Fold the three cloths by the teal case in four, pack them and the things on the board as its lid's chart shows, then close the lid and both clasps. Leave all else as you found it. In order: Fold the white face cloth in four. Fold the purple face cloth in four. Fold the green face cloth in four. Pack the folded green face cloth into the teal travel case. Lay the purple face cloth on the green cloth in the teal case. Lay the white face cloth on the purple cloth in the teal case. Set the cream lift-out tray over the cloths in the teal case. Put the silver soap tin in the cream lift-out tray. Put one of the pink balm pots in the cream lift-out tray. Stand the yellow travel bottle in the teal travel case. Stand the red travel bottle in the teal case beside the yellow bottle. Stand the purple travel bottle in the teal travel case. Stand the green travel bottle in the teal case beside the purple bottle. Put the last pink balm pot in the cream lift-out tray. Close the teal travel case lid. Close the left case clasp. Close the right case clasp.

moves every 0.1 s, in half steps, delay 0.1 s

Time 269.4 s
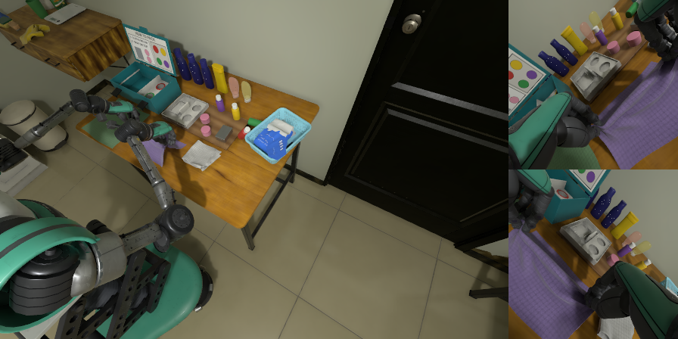C560 R396686393500600500535500594000t515543624i521549625m502551626r488547622l472549609e428666300 L358685420499600500427500431000t514455624i523446626m503449625r487453622l472451609e268657364

R512448518e506472527 L512450518
R514454523e514464528 L516454524
R517464527e520460526 L519462528
R523474532e514464523 L523474534
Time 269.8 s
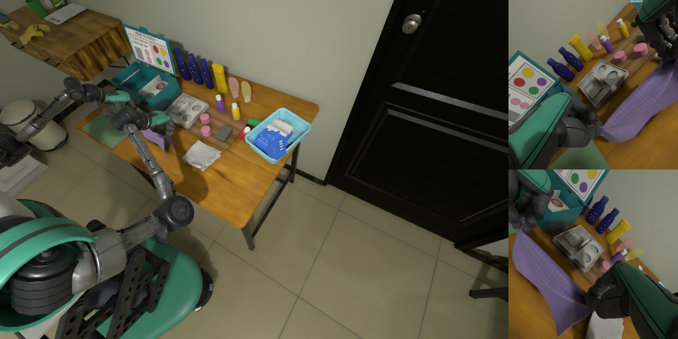C560 R398676397500600500535500594000t515543624i521549625m502551626r488547622l472549609e430660306 L360674424501600500427500432000t514455624i523446626m503449625r487453622l472451609e272655368

R527480538 L526482537
R528488542503500499500 L528490542
R528496542 L527498544503498499500
R529508540505502498500 L526508541503498497500
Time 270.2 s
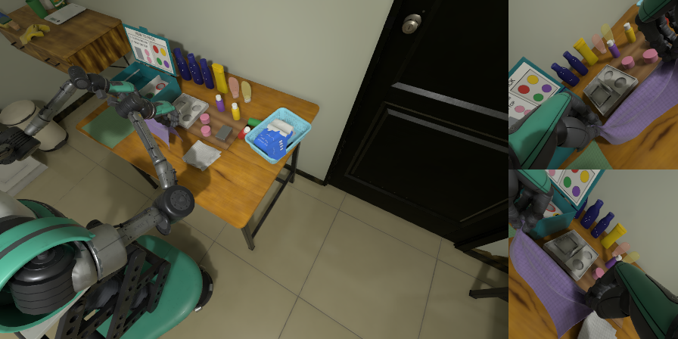C560 R403672404500600500535500594000t515543624i521549625m502551626r488547622l472549609e431654310 L366670431500600499427500432000t514455624i523446626m503449625r487453622l472451609e281653373

R523518532508500497500 L521518533507500494500
R506526507513500495500 L503526508510500491500
R489530480518500494500 L486532481514500488500
R476532464518500493500 L474530463515500485500
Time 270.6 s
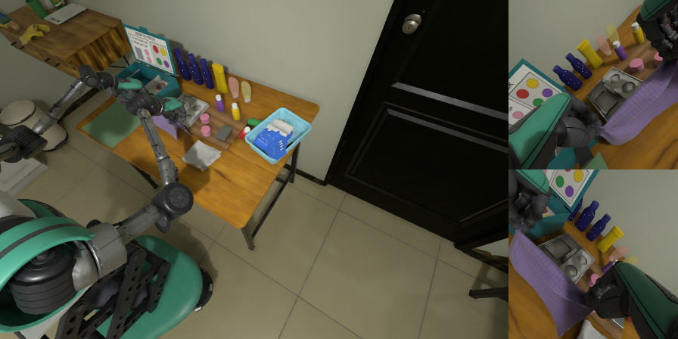C560 R408675411502600505535495593000t515543624i521549625m502551626r488547622l472549609e431654310 L370674438504600503427505431000t514455624i523445626m503449625r487453622l472451609e284654373

R474532459518500493500 L472530458515500485500
R474532459518500493500 L473532460513500484500
R476534459518500493500 L475532461513500484500
R476534464520500493500 L474532463515502485500
